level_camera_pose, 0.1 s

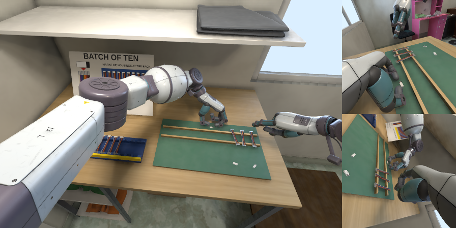R 429 538 426, 10 91 41, -80 -17 57, 0, tips 44 96 117, 40 136 150, 8 49 80. L 201 623 523, -1 92 -40, -99 4 13, 9, tips 25 -37 132, 26 -78 135, 9 -54 89. Base. Head 0 46. Camera 630, 0 72 70, 100 0 0
R607634356510591541420483557000t500500500i500500500m500500500 L550656381499592460401504513009t500500500i500500500m500500500 B500500500 E500500

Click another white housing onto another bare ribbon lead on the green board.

Rt500501501 L550654380500593464401505512006t499497500i500503499m500500496
